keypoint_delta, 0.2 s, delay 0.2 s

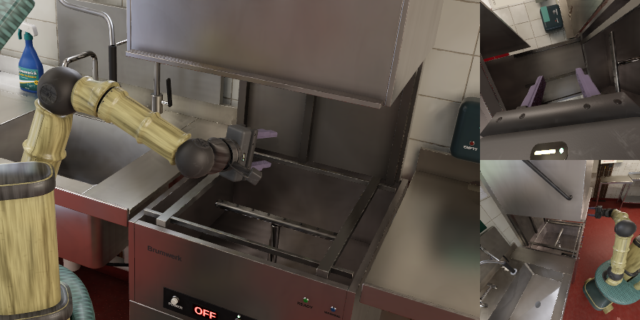R 100 554 1239, 68 18 71, -12 98 -15, 60. Camera 1742, 3 43 90, 100 -7 0

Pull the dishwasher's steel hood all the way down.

R524438447504461484519463506
